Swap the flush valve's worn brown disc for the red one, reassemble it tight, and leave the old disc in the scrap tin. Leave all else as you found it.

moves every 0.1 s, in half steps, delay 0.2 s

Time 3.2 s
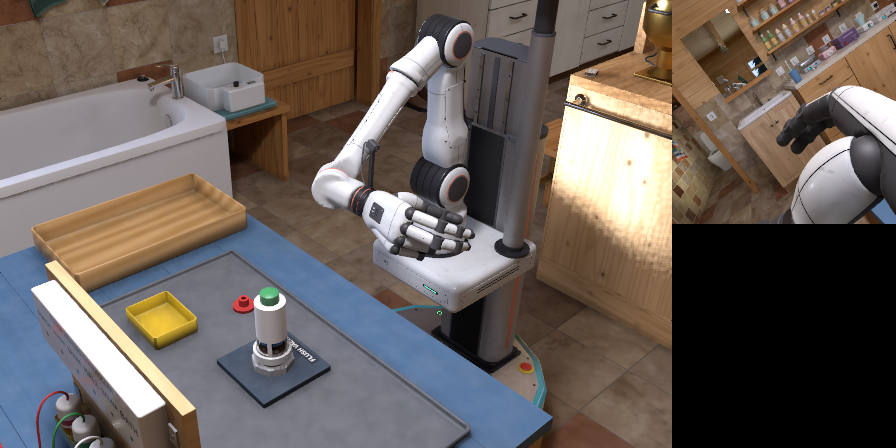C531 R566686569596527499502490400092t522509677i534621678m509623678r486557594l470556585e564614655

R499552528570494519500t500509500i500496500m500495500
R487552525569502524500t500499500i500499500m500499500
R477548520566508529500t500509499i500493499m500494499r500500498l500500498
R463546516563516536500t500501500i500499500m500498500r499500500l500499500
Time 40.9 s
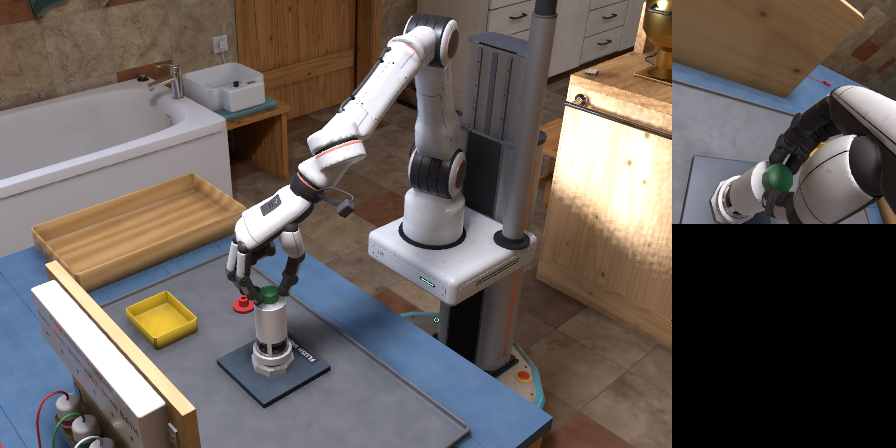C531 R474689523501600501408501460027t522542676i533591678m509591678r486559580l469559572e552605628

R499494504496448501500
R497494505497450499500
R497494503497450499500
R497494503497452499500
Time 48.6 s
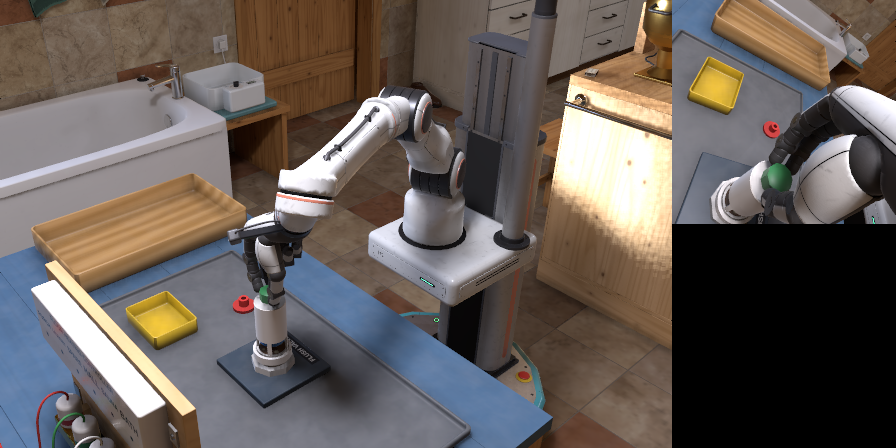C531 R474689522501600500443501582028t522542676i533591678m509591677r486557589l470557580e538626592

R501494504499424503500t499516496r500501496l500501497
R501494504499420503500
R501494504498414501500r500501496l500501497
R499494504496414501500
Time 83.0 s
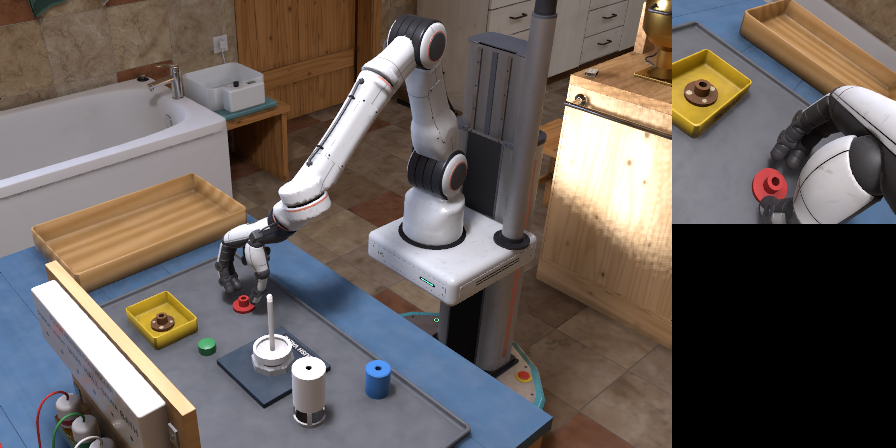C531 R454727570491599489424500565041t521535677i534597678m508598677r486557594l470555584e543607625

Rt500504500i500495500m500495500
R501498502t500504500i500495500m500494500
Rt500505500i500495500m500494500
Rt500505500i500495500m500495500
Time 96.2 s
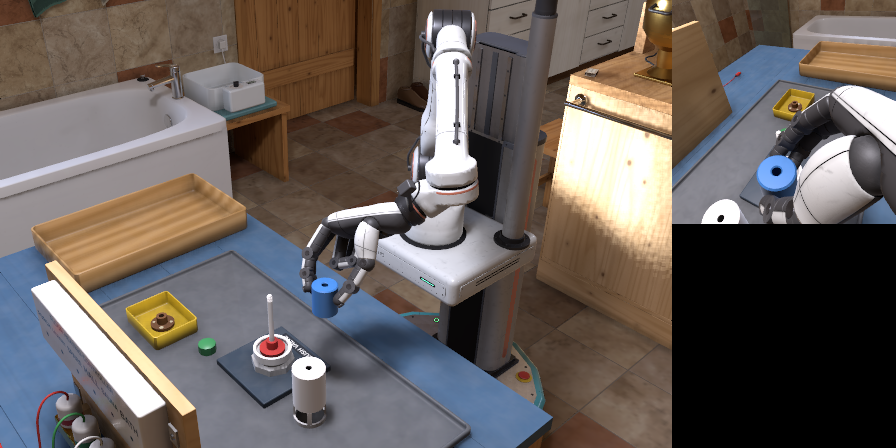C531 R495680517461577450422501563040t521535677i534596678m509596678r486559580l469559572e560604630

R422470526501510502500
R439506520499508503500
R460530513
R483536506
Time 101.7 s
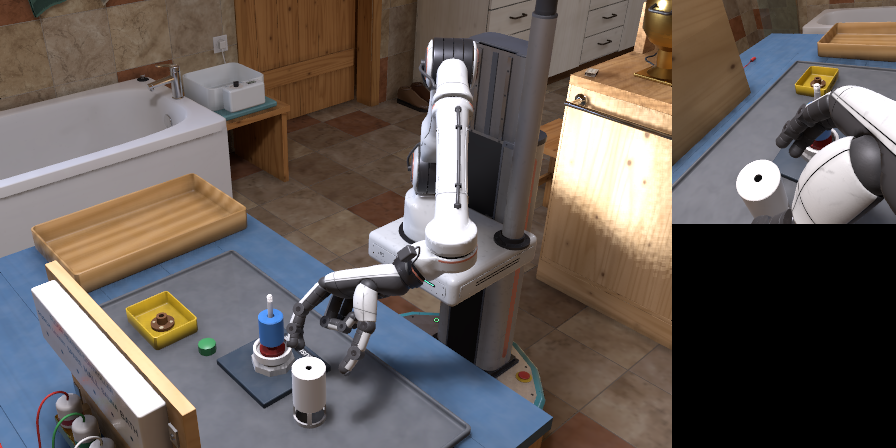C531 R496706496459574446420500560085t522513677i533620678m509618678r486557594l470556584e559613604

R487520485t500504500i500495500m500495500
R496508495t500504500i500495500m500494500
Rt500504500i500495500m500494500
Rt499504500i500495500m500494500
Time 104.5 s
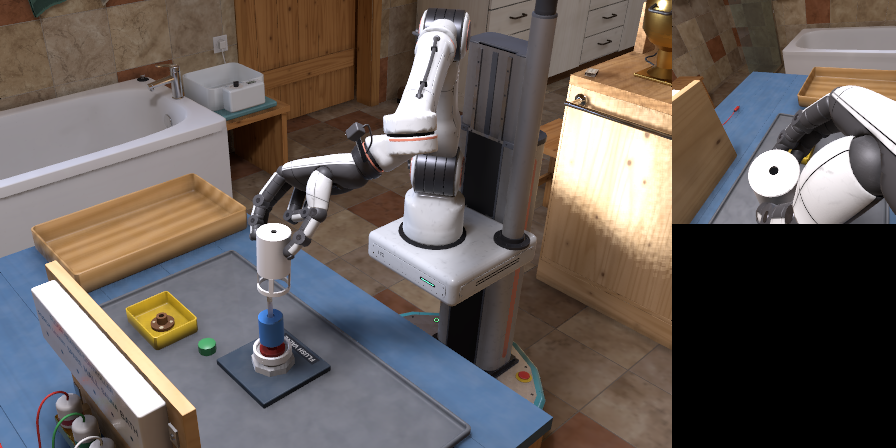C531 R476659521455574450427501568052t521526677i534599678m509600678r486560580l469560572e559603632

R494532508
R499520503
hold
hold
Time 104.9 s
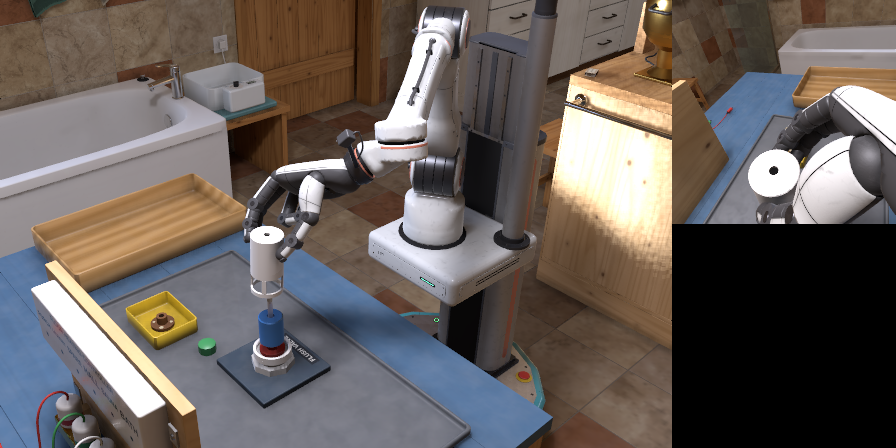C531 R474665524453573451428500569052t521526677i534599678m509600678r486560580l469560572e559603632

hold
hold
R497508505501500496500
R494518508502500493500
R494528506503500495500
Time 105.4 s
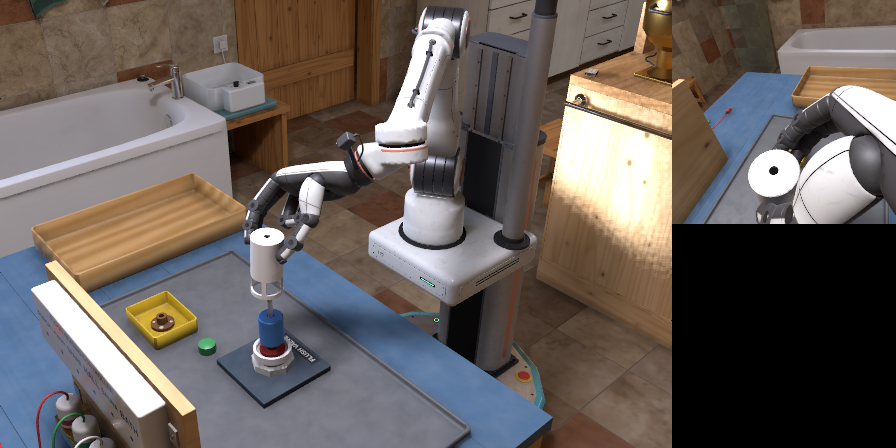C531 R474666524454575451428502570052t521526677i534599678m509600678r486560580l469560572e558603632

R499536503
R501554502
R501572504
R501582502
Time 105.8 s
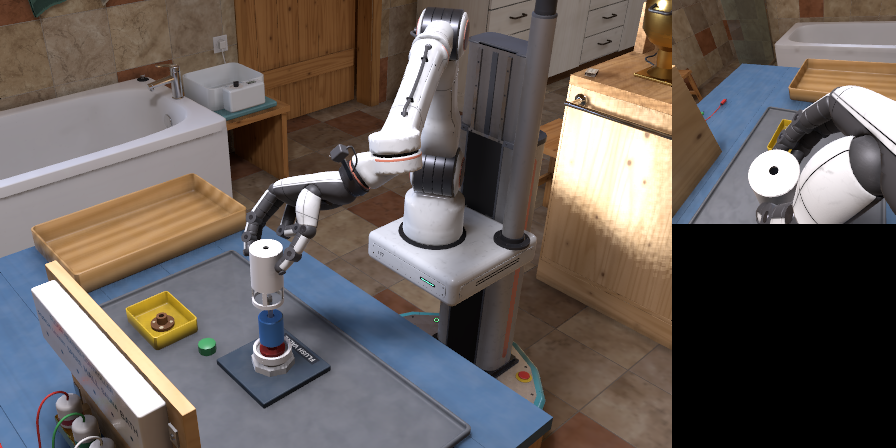C531 R473675524456576452428502570052t522526677i534599678m509600678r486560580l469560572e558604630

R501582502
R501570504
R501556504
R501538502
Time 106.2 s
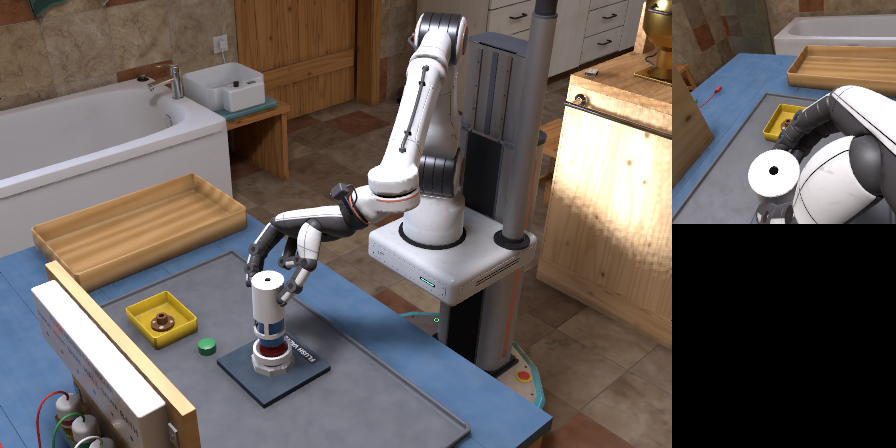C531 R473692524455576452428502570052t522526677i534599678m509600678r486560580l469560572e556605625

R501526502
R501516502
R499514503
R499510503
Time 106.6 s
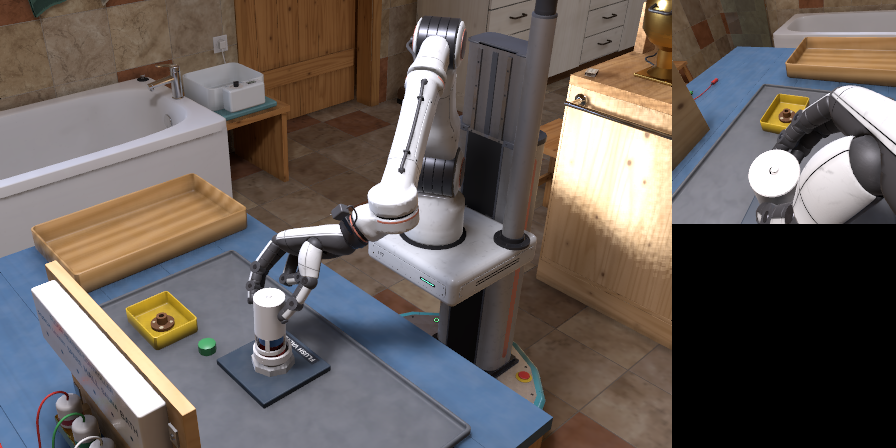C531 R473699524455576452428502570052t522526677i534599678m509600678r486560580l469560572e555606622

hold
hold
hold
R499498503500502500500t500515498i499493499m500492498r500501500
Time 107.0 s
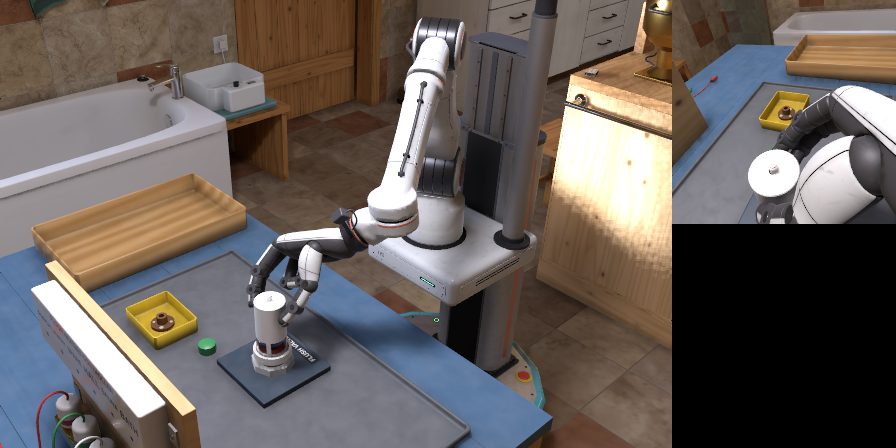C531 R473700524455576452428502570052t522526677i534599678m509600678r486560580l469560572e555606622

Rt500505499i500498499m500497499
R500498500500502500500t500499500i500501500m500501500r500499500
Rt500499500i500501500m500501500r500499500
Rt500499500i500502500m500502500
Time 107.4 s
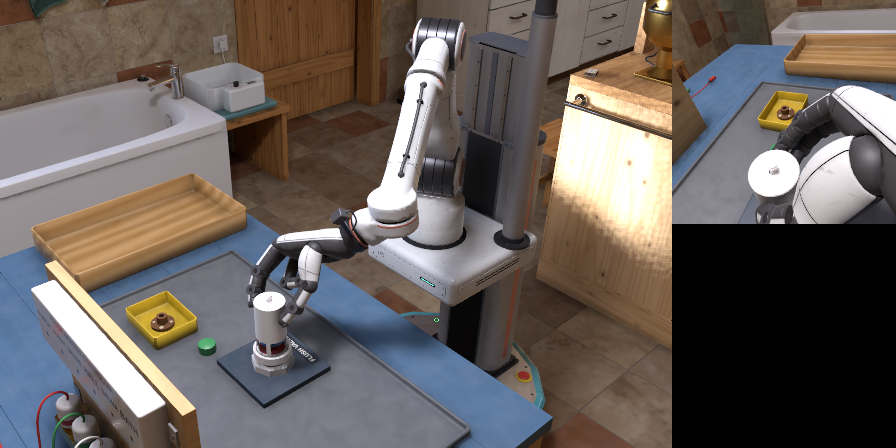C531 R473700524455576453429502571055t522525677i534601678m509601678r486560580l469560572e555606621

R501496504t500498500i500502500m500502500
R509480514t500495500i500507500m500507500r500500502l500499502
R519460525500498500500t500494500i500509500m500510500r500499503l501496504
R521436539503488497500t500497500r500498508l500498506
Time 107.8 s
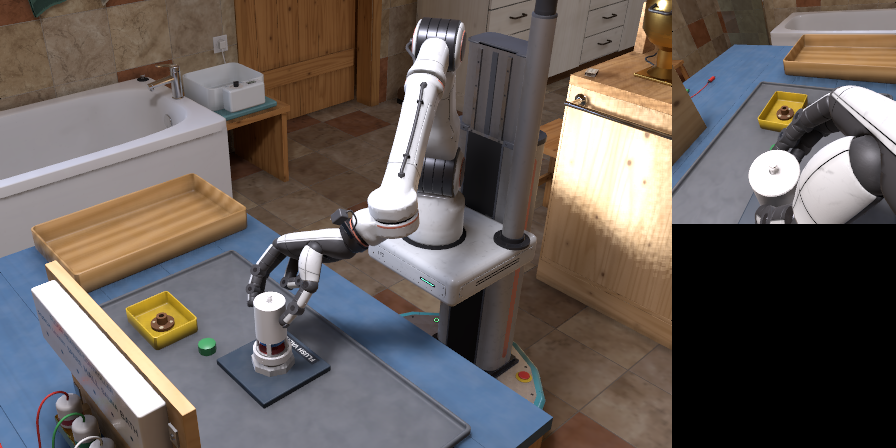C531 R475698526455576453429502570064t521521677i534606678m509606678r486559581l468559573e555606622

R513424544508476493500t500501500m500503500r500499506l502497505
R482428540513464489500r500499504l501499507
R451442529519454487500t500502500r500500503l501499506
R433466520520450491500r500500503l500501504
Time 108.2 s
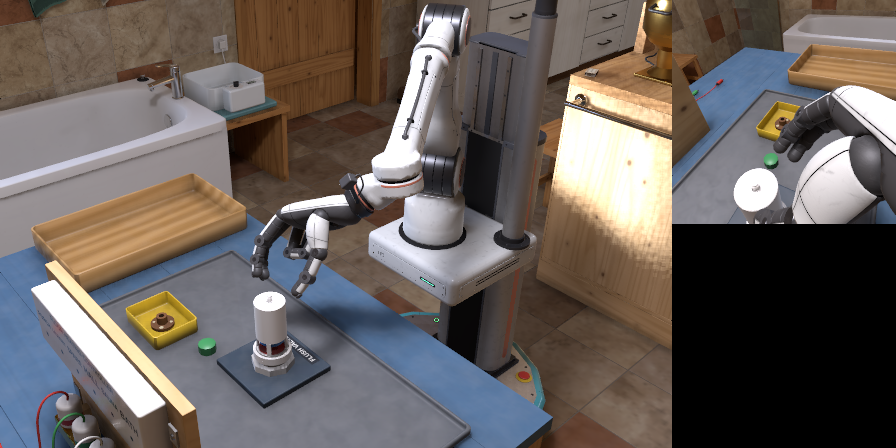C531 R475684534470582451416502554070t521520677i534611678m509612678r486557588l470555581e560602640

R434492509519450494500r500500503l500500502
R434508505520452496500r500500503
R440518503520454498500r500500503
R448526501519454500500r500500502
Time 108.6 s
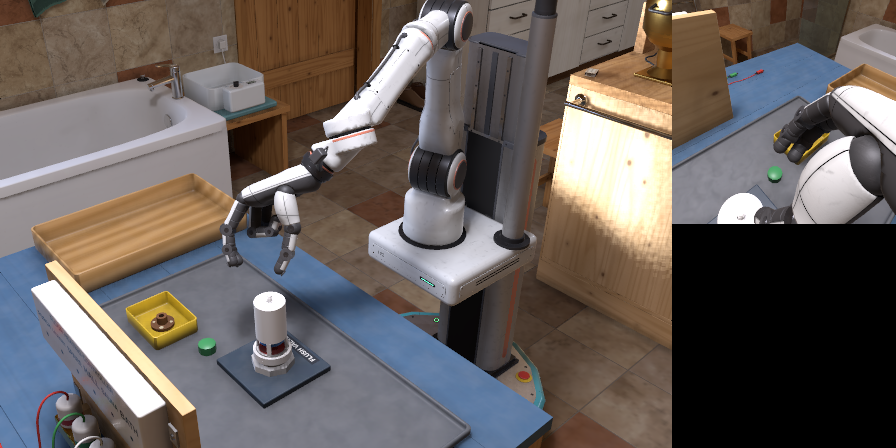C531 R464682535491589456403501524069t521521677i534611678m509612678r486557592l469555584e560602643

R453530497519454500500
R457534497518456503500
R459538497518454504500
R459546497520452508500
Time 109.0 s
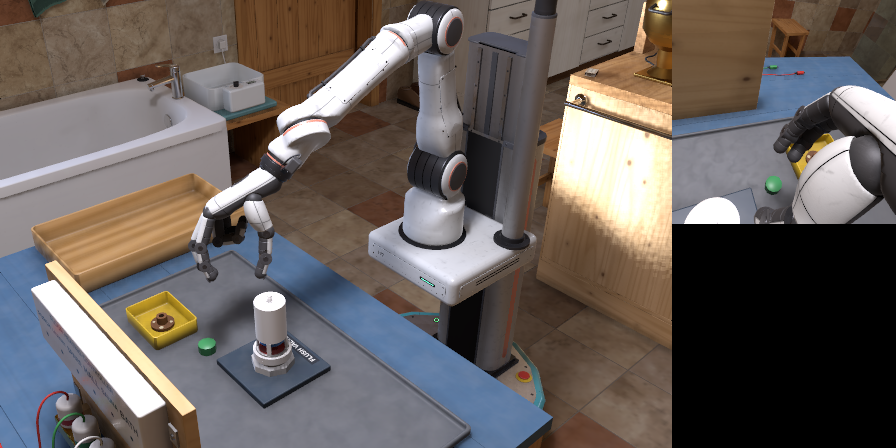C531 R455689535505595469401501489069t522521677i534611678m509612678r486557593l469555584e552603637

R458552495520450510500
R463558495520448510500
R463568495519448513500
R465576497517450513500
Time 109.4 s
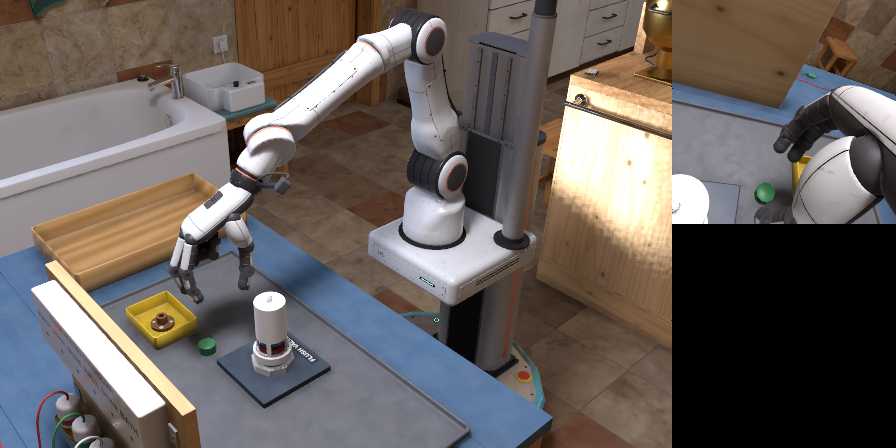C531 R445701535507599489414500448069t522521677i534611678m509612678r486557593l469555584e542606629

R473572496512460511500
R483556499507476508500
R492538501504488505500
R498524501501494502500
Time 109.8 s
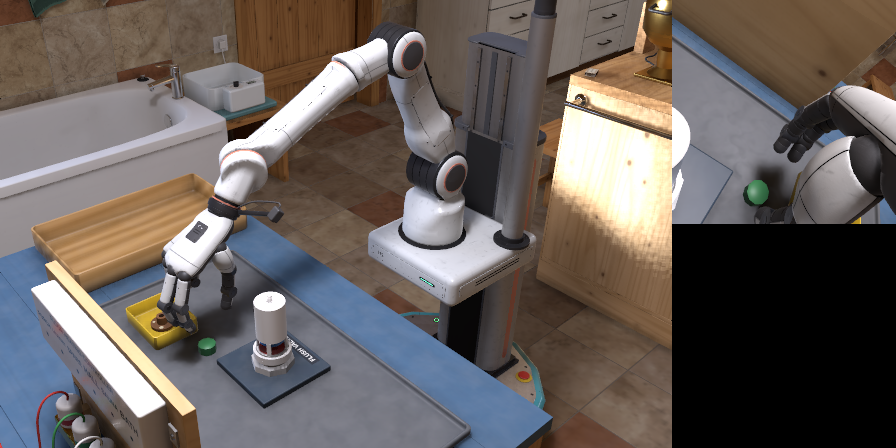C531 R440713535501600499430500429069t521521677i534611678m509612678r486557593l469555584e532611623

R500510500
R503504501
hold
hold
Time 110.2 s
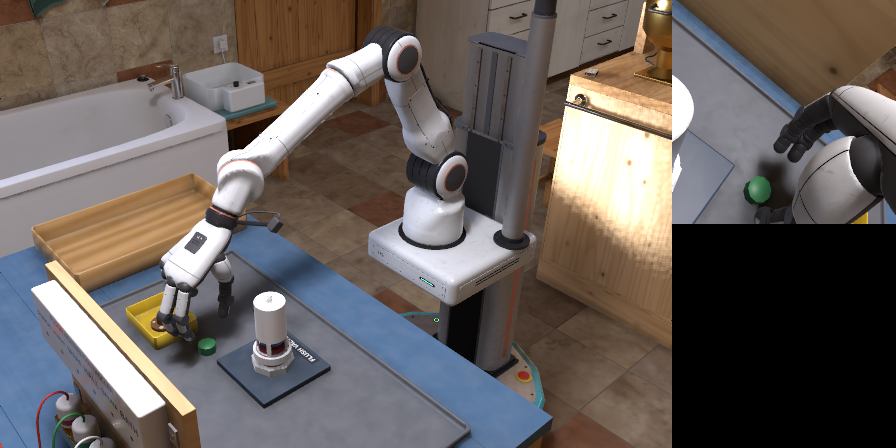C531 R439717535501600499432500427069t522521677i534611678m509612678r486557593l469555584e531612622

hold
R501498502500498500500
R501502502t500504500i500496500m500495500
R499518503t500505500i500495500m500494500
R499536503t500505500i500495500m500494500
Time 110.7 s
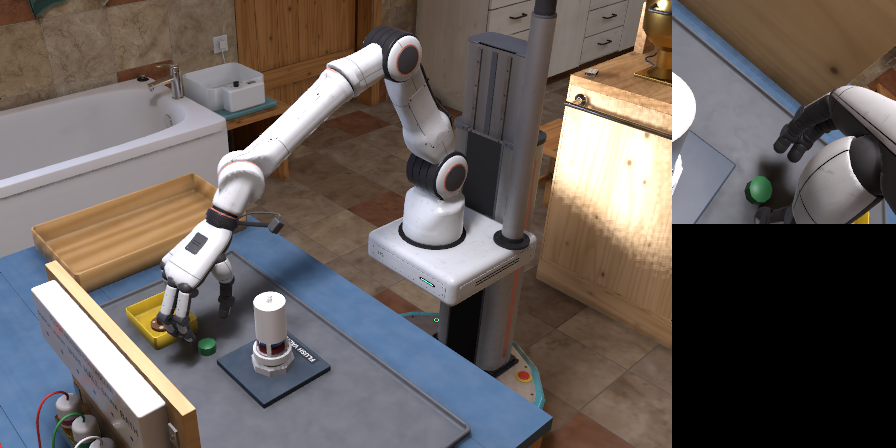C531 R439717535500600500432500426067t522522677i534610678m509610678r486557593l469555584e531612622

R499550503t500504500i500495500m500494500
R501550502t500504500i500495500m500494500
R501536502t500504500i500495500m500494500
R501522502t500504500i500495500m500494500
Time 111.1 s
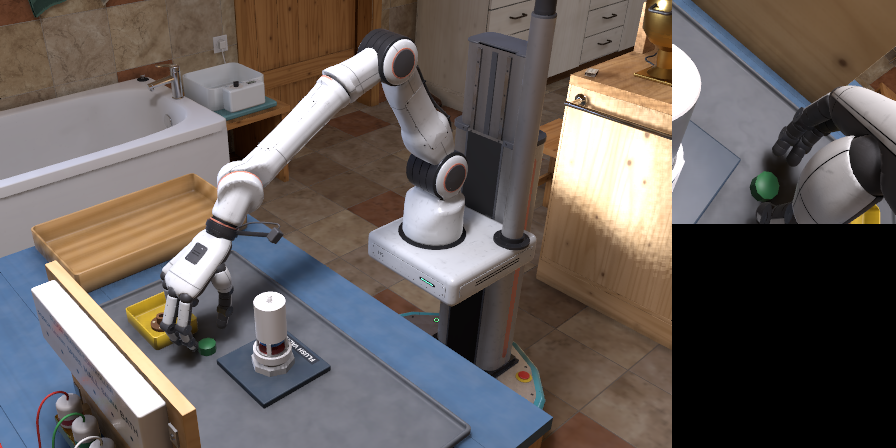C531 R439726535501600500432500426055t522527677i534604678m509603678r486557593l469555584e528614620

Rt500504500i500495500m500494500
Rt499505500i500495500m500494500
Rt499505500i500495500m500494500
Rt500505500i500495500m500494500
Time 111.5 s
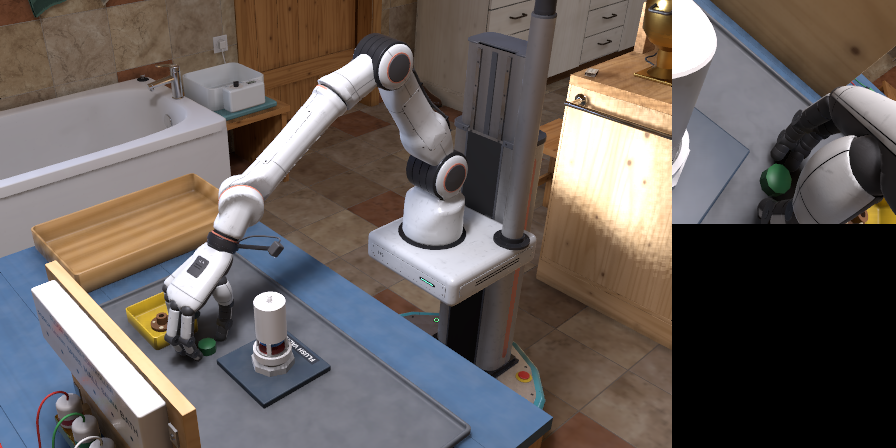C531 R439730535501600500432500427041t522533677i534597678m509594678r486557593l469555584e527615619

Rt500505500i500495500m500494500
Rt500505500i500495500m500494500
Rt500501500i500495500m500499499
Ri500495500
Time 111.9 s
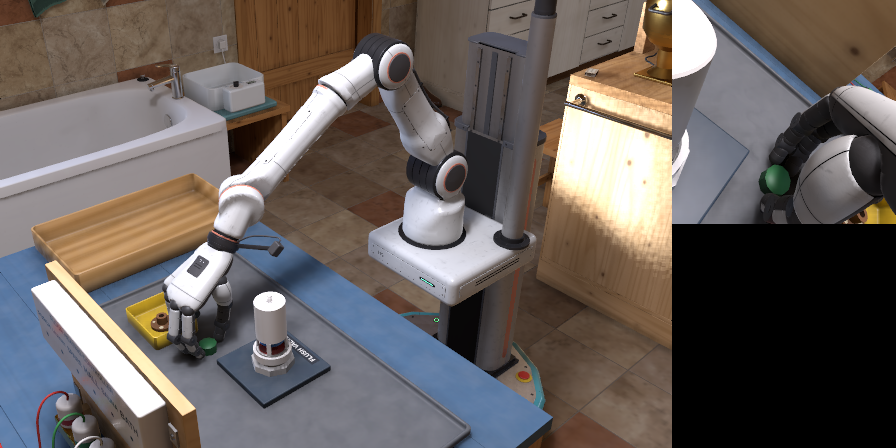C531 R439730535501600499432500427030t521537677i534590678m509588679r486557593l469555584e527615619

Rt500506498i499498499m500496498l501500500
R501494502t501512497i499497498m500493498r500500497l501501497
R501476502t501515497i499496498m500493498r500500496l501501496
R503450501500494500500t501513498r500500496
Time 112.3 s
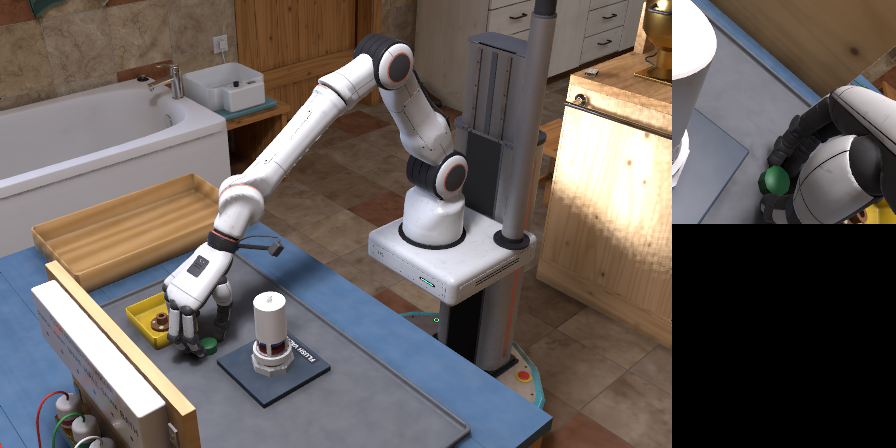C531 R439730535501600500432500427029t521537677i534588678m509587678r486557593l470555584e527615619

R509426497500482500500i499495499m499493498r500500496l501501496
R517412494500468500500t501514497i499494499m499492498r500500496
R527406493500456500500t501516496i499493498m499491497r500501496l501501497
R535404491499444498500r500501496l500501497
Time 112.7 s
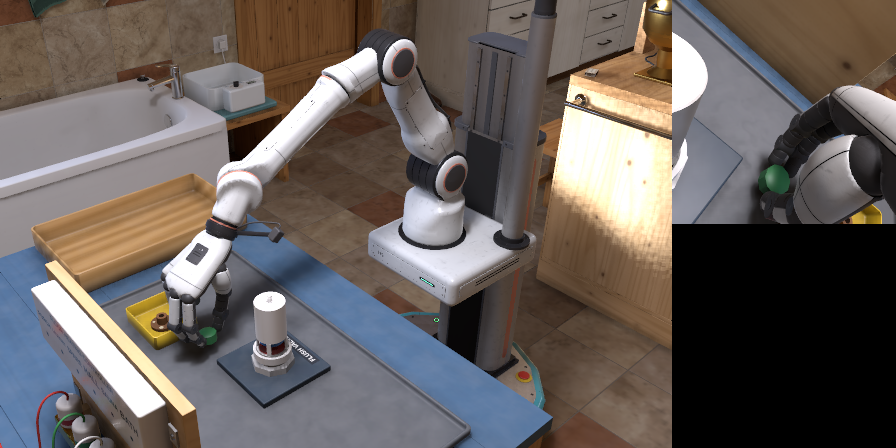C531 R441716534500600500442500418028t522539677i534589678m509587679r486557587l470557578e530612623

R540408487499438498500t500516496r499501496l500501497
R544410486499434498500i499493498r499501496l500501497
R550414486501432497500l500501497
R554420484501432496500r500502498l500501498
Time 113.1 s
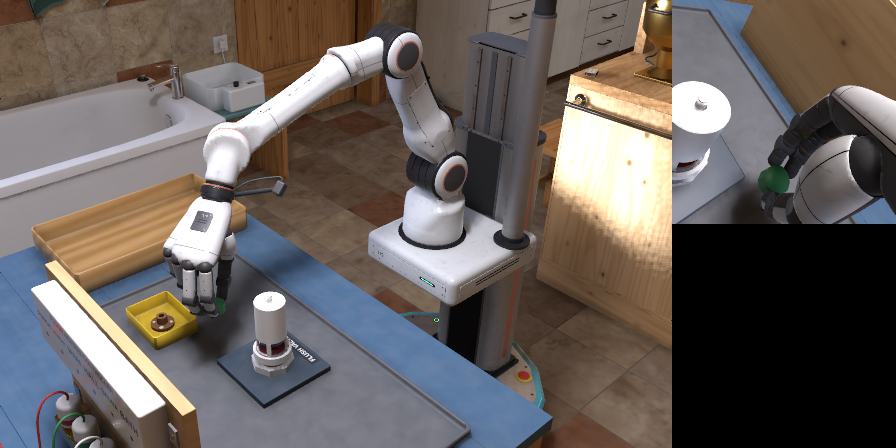C531 R449696531499600500484499401027t522539677i534589678m508587679r486558582l470559574e531611625

R561424480501434496500
R566432478501438496500r500502498
R570450477501446496500
R566476478501456496500
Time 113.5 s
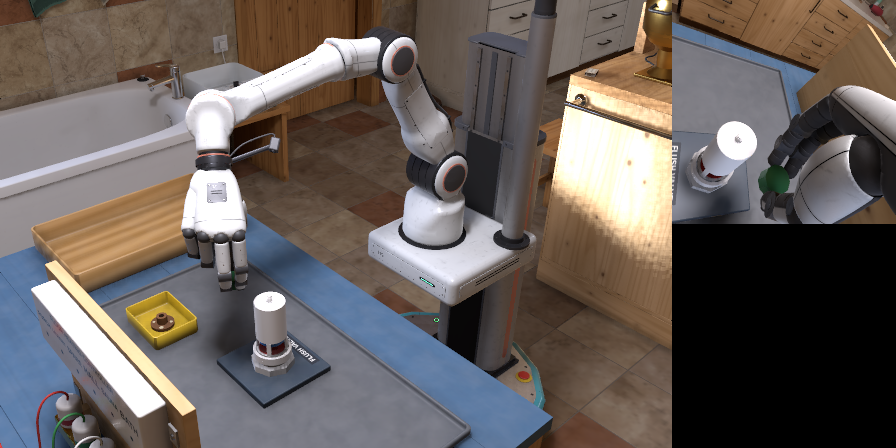C531 R460681527498600499526500404027t522539677i534589678m508587679r486560580l469560573e528613621

R551514483503468495500
R530540490503480497500
R514544497501488497500
R505530503
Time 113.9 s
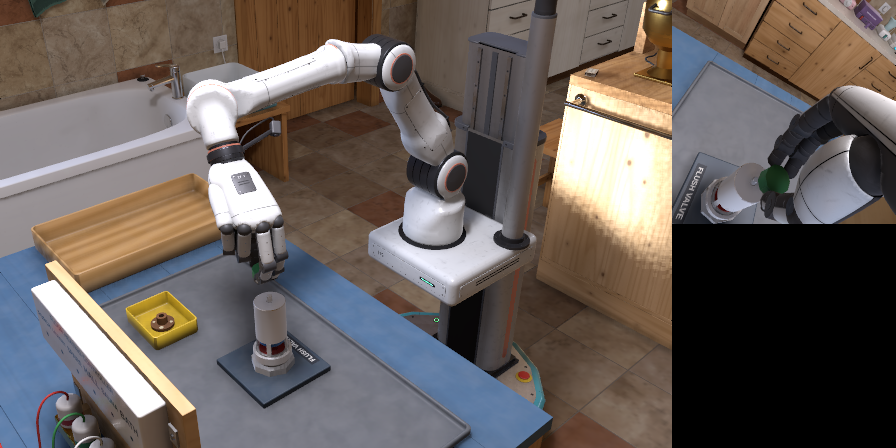C531 R472681523499600500554500416027t522539677i534589678m508587679r486561579l469560572e527616616

R501514504
hold
hold
hold
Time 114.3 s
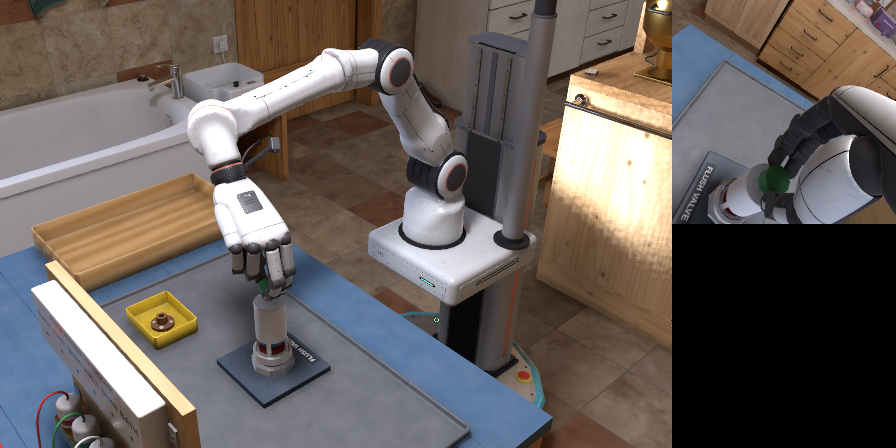C531 R473685523500600500556500417027t522539677i534589678m508587679r486561579l469560572e527616616

hold
hold
R503498501
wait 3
R503498501497494503500t500517496i498492498m500490496
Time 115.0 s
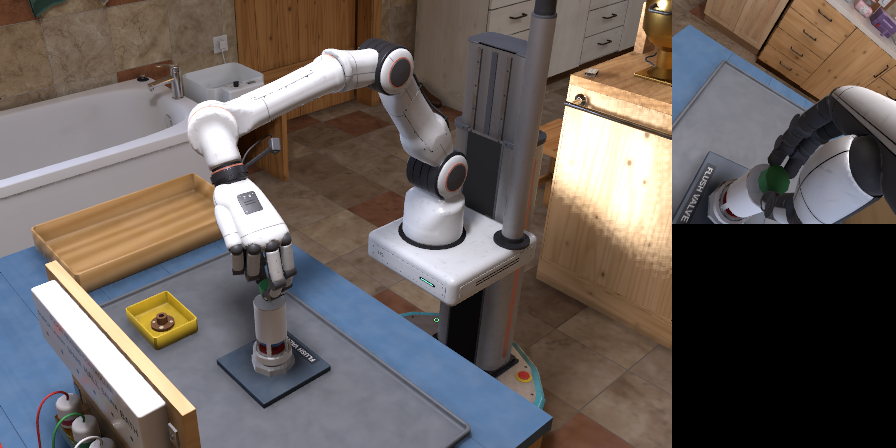C531 R473685523500600500556500417027t522539677i534589678m508587679r486561579l469560572e527616616

R502498499495486504500t500518495
R502500499497478503500t500519495
R500504500500472500500i499491497
R501506502500462500500
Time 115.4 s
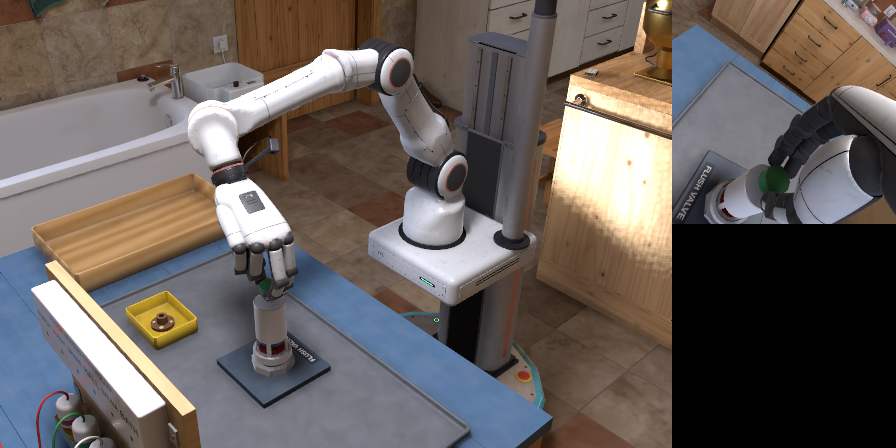C531 R473685522498600497564499423027t521539677i533589678m509587679r486561579l469560572e526617615

R501506502500456500500
R503506501502454499500
R503506501502454499500
R503506501502460499500
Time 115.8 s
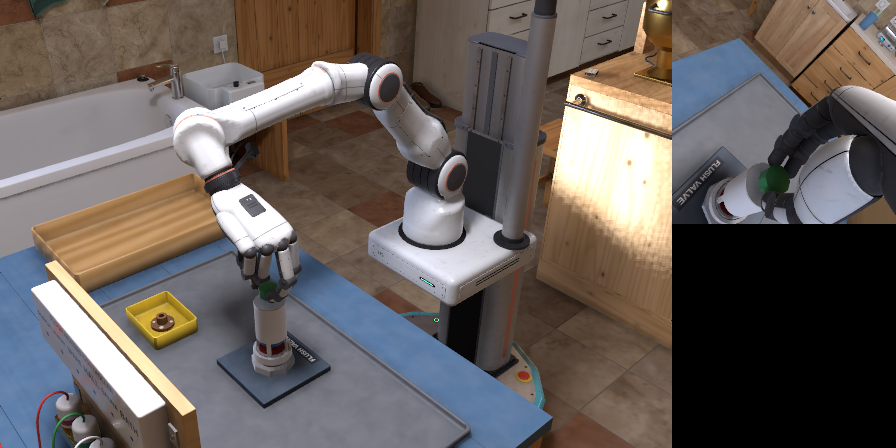C531 R473687522498600496586500450027t521539677i534588678m509587679r486561579l469560572e519625608

R501506502502464499500
R501502502502474499500
R501500502504488499500
R499500504506506498500
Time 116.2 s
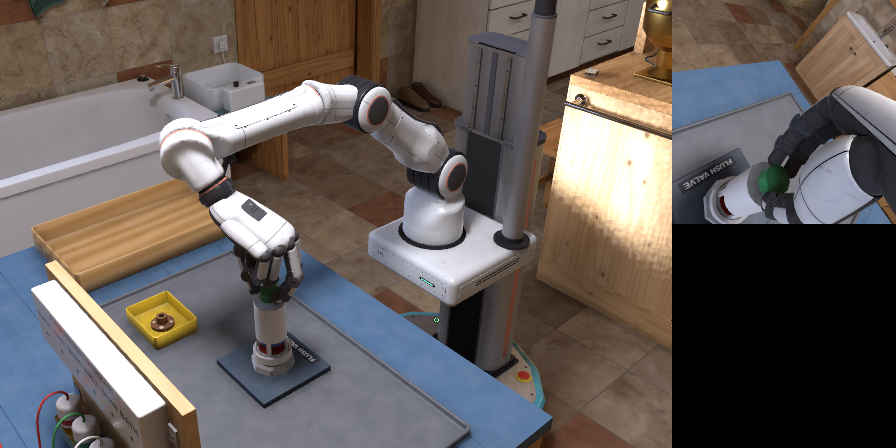C531 R473687522499600496596500471027t521540677i534589678m509587679r486561579l469560572e514633601

R497502505508524497500
R498500507506544498500
R498498507502558499500
R498498507498570501500
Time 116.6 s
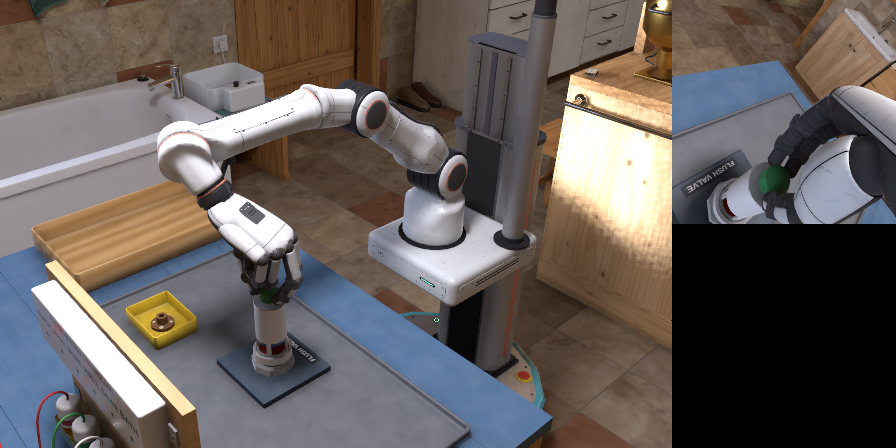C531 R473688522501600500589500455027t520540677i534589678m509587679r486561579l469560572e515630603

R498498507498578501500t504518496
R501498508499582503500
R503498508497582503500
R503498508497582503500
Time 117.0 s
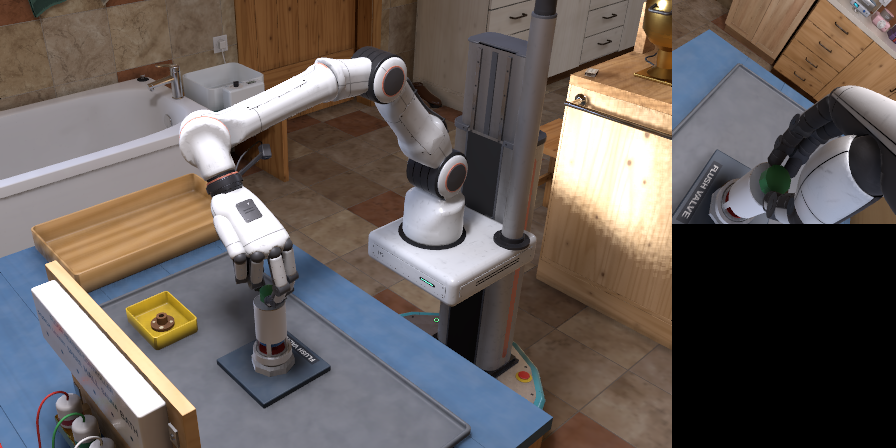C531 R473688522502600501552500415027t519540677i534589678m509587679r486561579l469560572e527616616

R503498508499578503500
R504498505499570503500
R504498505499566503500
R506498504499560503500
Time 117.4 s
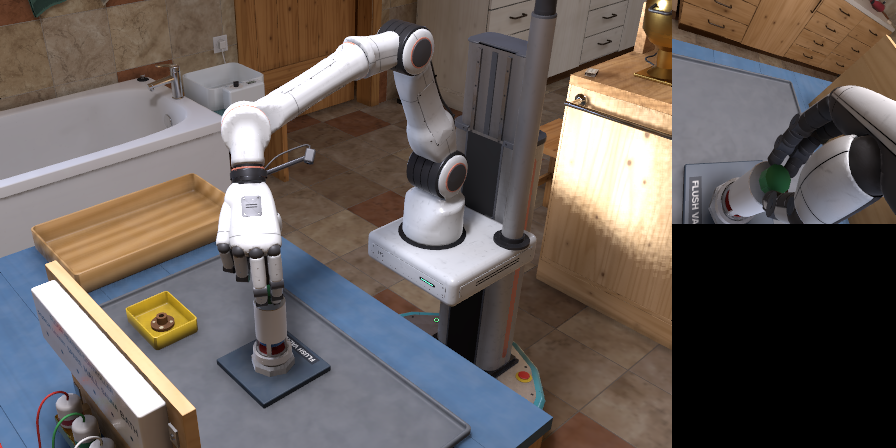C531 R473688522501600500498500400027t520540677i534589678m509588679r486561579l469560572e540607626

R506498504499554503500
R506498504501550502500
R506500504501548502500
R505500503500548500500t504517495i498490497m500488495
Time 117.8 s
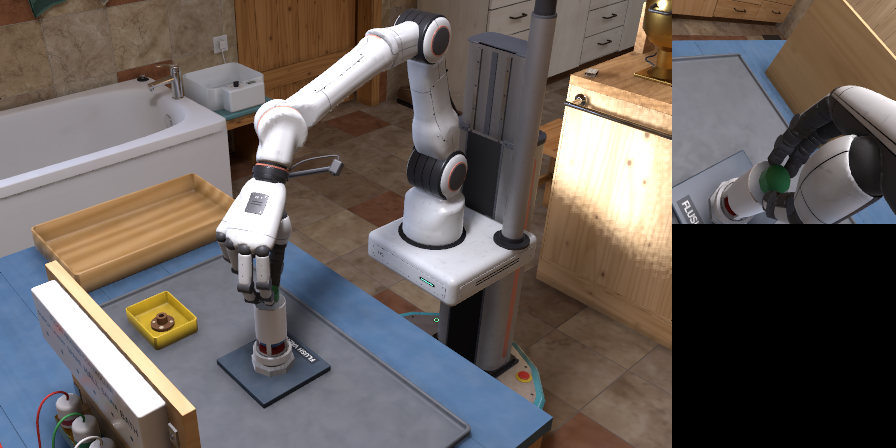C531 R473688523501600500458500409027t520541677i534589678m509588679r486561579l469560572e548604631

R505498503500548500500
R507498502501548502500
R506498500501548502500
R506498500500552500500
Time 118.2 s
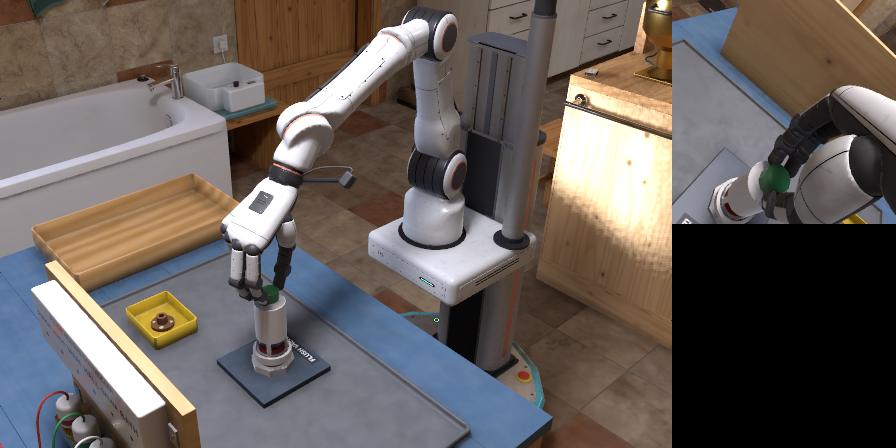C531 R473688523501600499429500430027t521540677i534589678m509587679r486561579l469560572e552604632

R506498500500558500500
R506498498500566500500
R506498498503570501500
R505498496503580501500
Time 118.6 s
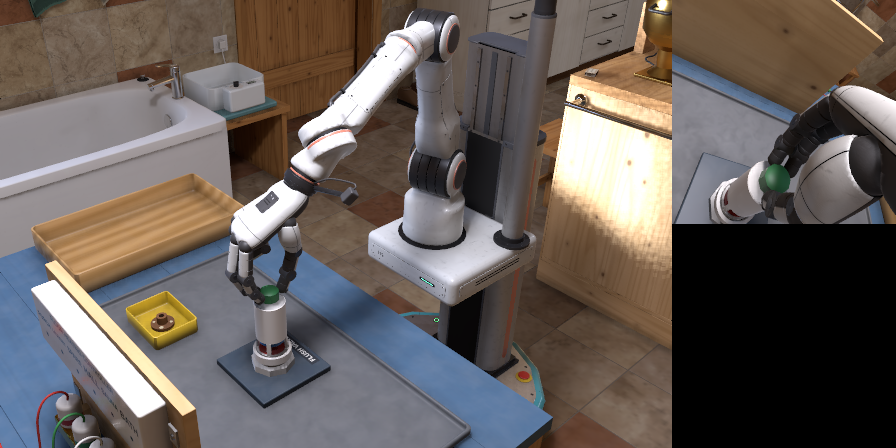C531 R473688523501600499406500467027t521540676i534589678m509587678r486561579l469560572e552605628

R505498496502590499500
R503498497500592500500
R503498497500588500500
R503498495502582499500
